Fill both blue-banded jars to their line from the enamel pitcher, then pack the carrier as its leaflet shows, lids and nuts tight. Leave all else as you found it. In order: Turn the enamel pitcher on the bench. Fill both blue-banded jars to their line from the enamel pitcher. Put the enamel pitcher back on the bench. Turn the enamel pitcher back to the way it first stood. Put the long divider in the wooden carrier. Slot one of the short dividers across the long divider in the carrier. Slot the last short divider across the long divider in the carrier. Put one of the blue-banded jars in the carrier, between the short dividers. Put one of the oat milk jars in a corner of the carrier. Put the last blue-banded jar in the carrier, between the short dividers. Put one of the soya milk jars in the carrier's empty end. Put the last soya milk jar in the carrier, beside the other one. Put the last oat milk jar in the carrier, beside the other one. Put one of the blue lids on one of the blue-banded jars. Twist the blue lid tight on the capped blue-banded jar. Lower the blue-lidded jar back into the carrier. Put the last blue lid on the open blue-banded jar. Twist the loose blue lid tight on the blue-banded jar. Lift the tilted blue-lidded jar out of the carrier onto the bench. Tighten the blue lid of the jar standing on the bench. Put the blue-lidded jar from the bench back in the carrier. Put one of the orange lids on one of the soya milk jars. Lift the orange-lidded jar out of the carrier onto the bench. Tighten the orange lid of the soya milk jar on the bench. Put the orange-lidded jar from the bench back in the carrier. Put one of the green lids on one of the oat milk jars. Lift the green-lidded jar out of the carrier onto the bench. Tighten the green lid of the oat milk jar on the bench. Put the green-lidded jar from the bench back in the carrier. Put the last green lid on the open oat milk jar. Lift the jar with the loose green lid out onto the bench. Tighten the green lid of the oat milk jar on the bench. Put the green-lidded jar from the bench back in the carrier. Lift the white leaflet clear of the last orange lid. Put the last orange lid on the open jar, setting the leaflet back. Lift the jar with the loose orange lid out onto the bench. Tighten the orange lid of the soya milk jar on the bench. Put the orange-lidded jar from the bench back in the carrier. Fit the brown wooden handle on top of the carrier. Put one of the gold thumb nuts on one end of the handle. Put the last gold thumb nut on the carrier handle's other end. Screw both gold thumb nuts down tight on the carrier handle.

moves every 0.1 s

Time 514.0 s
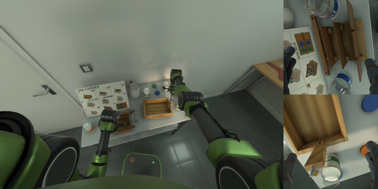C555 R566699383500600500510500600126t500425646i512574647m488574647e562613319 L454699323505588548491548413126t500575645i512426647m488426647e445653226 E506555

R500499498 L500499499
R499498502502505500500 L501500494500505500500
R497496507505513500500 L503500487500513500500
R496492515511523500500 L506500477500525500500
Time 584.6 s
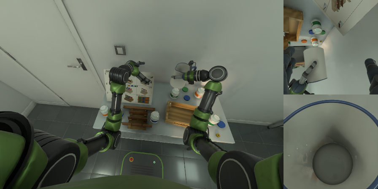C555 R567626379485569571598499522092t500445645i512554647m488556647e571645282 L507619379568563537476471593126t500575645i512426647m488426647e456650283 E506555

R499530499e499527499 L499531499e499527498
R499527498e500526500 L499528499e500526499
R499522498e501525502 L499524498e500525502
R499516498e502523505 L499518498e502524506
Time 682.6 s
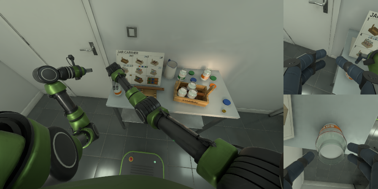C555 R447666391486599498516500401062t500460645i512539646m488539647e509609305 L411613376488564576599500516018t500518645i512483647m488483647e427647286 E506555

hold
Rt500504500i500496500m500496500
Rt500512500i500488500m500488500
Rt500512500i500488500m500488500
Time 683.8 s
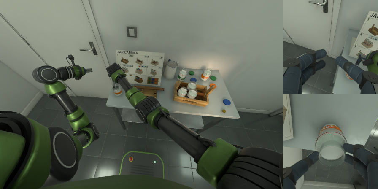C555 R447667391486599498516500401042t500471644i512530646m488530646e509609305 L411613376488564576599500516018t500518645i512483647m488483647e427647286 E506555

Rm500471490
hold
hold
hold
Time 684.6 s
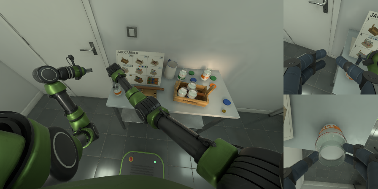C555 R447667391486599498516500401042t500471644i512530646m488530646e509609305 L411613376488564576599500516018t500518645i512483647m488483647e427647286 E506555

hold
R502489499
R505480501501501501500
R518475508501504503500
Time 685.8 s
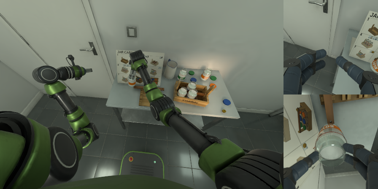C555 R485651407474597501485497401042t500471644i512530646m488530646e529616311 L411613375488564576599500516018t500518645i512483647m488483647e427647286 E506555

R573480514498515502500
R573481512498515501500
R574481509498515500500
R574481507498515499500
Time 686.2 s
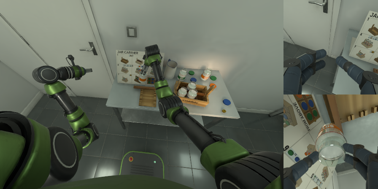C555 R509645412472596503467494406042t500471644i512530646m488530646e539617313 L411613375488564576599500516018t500518645i512483647m488483647e426647286 E506555

R574481505498514499500
R574481503499514498500
R574481502499513498500
R574481500499512498500
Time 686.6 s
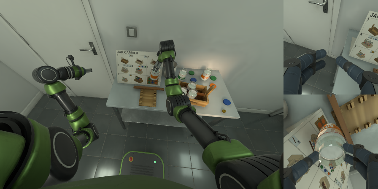C555 R534640414475597506452493413042t500471644i512530646m488530646e549617315 L410613375488564576599500516018t500518645i512483647m488483647e426647286 E506555

R574481499499512498500t500532487i500471490
R574482497500511497500
R575483495500511497500
R575483494501511497500
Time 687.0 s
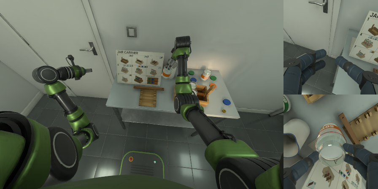C555 R559634414479597509440494420042t500471644i512530646m488530646e559616316 L410613375488564576599500516018t500518645i512483647m488483647e426647286 E506555

R575484492502511496500
R574487491502512496500
R574489490503513495500
R574493488504514495500
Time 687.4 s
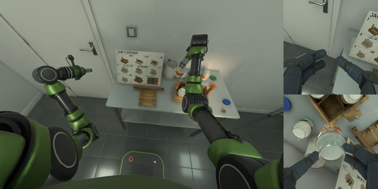C555 R585630412484598513430498429042t500471644i512530646m488530646e569616316 L410613375488564576599500516018t500518645i512483647m488483647e426647286 E506555

R574496487505515494500
R573501484506516493500
R571506480506517493500
R565513472503517495500
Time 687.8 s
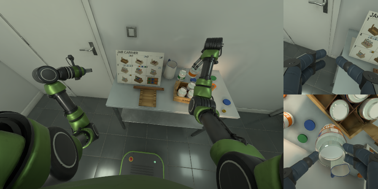C555 R610631408495598522418508443042t500471644i512530646m488530646e578618312 L410613375488564576599500516018t500518645i512483647m488483647e426647286 E506555

R558519465500515498500
R545526457494512502500
R533530454491509506500
R519530463491505506500
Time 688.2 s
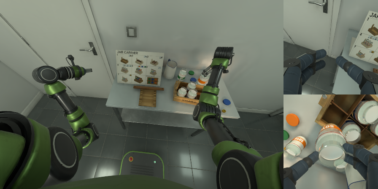C555 R628639395497598518410505457042t500471644i512530646m488530646e584624305 L410613375488564576599500516018t500518645i512483647m488483647e426647286 E506555

R510526477
R503516490
R500507496499500501500
hold
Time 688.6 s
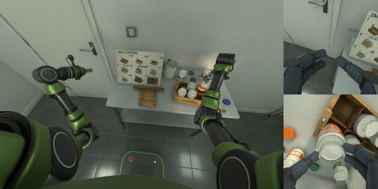C555 R630647389494599513409500458042t500471644i512530646m488530646e585627302 L410613375488564576599500516018t500518645i512483647m488483647e426647286 E506555

hold
hold
hold
hold
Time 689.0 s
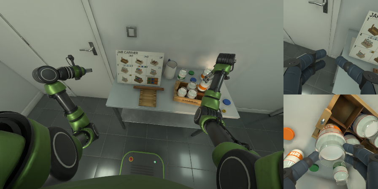C555 R630647389493599513409499458042t500471644i512530646m488530646e585627302 L410613375488564576599500516018t500518645i512483647m488483647e426647286 E506555

R498497499
hold
hold
hold
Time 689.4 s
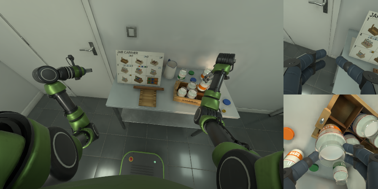C555 R630647389493599513409499458042t500471644i512530646m488530646e585627302 L410613375488564576599500516018t500518645i512483647m488483647e426647286 E506555

hold
R500503499
R500508499499501499500
R500512499
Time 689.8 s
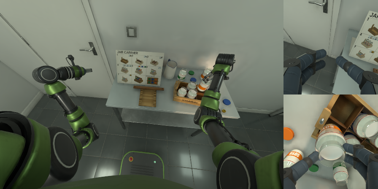C555 R630649389493599513409499459042t500471644i512530646m488530646e585627302 L410613375488564576599500516018t500518645i512483647m488483647e426647286 E506555

R499511499
R499507498
R499503498500500500500
hold
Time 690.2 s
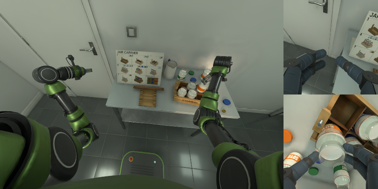C555 R630652389494599512409500459042t500471644i512530646m488530646e584628301 L410613375488564576599500516018t500518645i512483647m488483647e426647286 E506555

hold
hold
R500508499
R500518499
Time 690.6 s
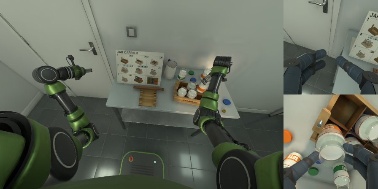C555 R630653389494599512409499459042t500471644i512530646m488530646e584628301 L410613375488564576599500516018t500518645i512483647m488483647e426647286 E506555

R500527499
R500527499
R500522499
R499517498t500524492i500478493m500477493
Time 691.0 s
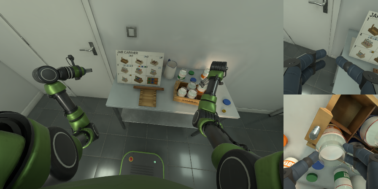C555 R630663389494599512409499459042t500471644i512530646m488530646e583630299 L410613375488564576599500516018t500518645i512483647m488483647e426647286 E506555

R499509498t500508498i500492498m500492498
Rt500499500i500501500m500501500
Rt500499500i500502500m500502500
R500501499t500498500i500504500m500503500
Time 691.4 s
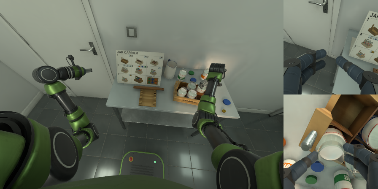C555 R630665389494599512409500459046t500468645i512531646m488532646e583631299 L410613376488564576599500516018t500518645i512483647m488483647e426647286 E506555

Rt500497500i500504500m500504500
Rt500491500i500508500m500508500
hold
Rt500494501
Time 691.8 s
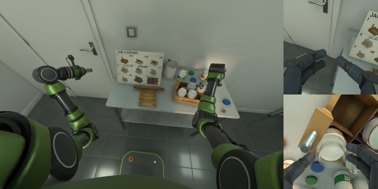C555 R630666389494599512409499459060t500461645i512538646m488538646e583631299 L410613376488564576599500516018t500518645i512483647m488483647e426647286 E506555

Rm500502500
R500498499
R500491499
R500484499
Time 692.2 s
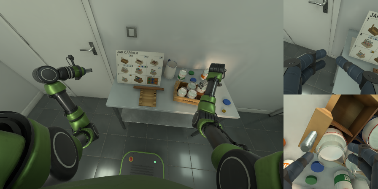C555 R630665389494599512409499459064t500459646i512539646m488540646e583631299 L410613376488564576599500516018t500518645i512483647m488483647e426647286 E506555

R500479499
R499479498
R499485499
hold
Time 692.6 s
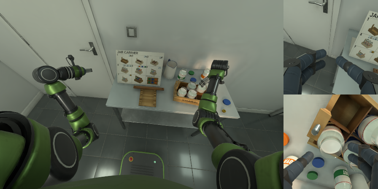C555 R630659389494599512409499459064t500459646i512540646m488540646e584629300 L410613376488564576599500516018t500518645i512483647m488483647e426647286 E506555

R500497499
hold
hold
R500490499
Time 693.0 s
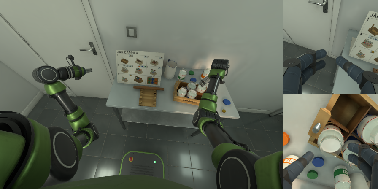C555 R630658389494599512409499459064t500459646i512540646m488540646e584629300 L410613376488564576599500516018t500518645i512483647m488483647e426647286 E506555

R500479499
R500461499
R500449499
R500441499
